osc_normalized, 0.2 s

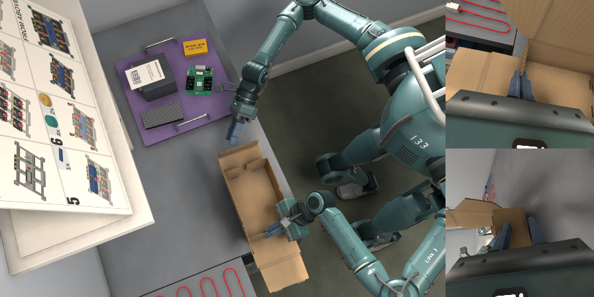R 543 -187 915, 56 62 -55, 1 -67 -74, 37. L 526 110 864, 68 3 -73, 4 -100 0, 3. Base. Camera 688 388 2301, -7 -37 -93, -95 30 -4

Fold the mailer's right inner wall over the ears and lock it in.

[0.031, 0.072, 0.001, -0.001, -0.001, 0.034, 0.24, 0.000, 0.000, -0.006, 0.000, 0.000, 0.000, 0.99, 0.000, 0.000, 0.000]
